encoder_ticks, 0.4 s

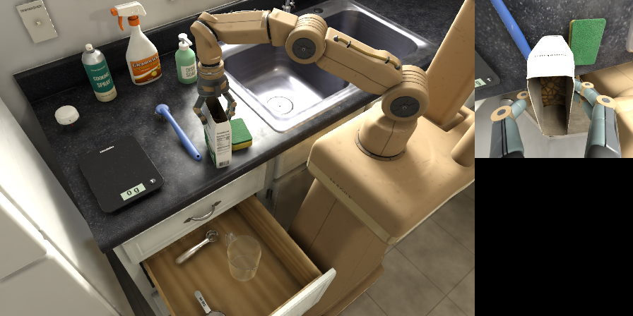R joints 53 62 42 -23 98 111, 328 -306 609, 4 15 -99, -97 26 0, 47, tips 0 -32 122, 10 29 123, -10 29 123. Torso joints 578. Camera 656 240 1224, -37 -51 -78, -82 58 1
2648,2753,2525,1789,3166,3306,47,0,-32,122,10,29,123,-10,29,123,578

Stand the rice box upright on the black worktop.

2648,2754,2525,1789,3167,3306,56,0,-36,122,10,34,123,-10,34,123,578
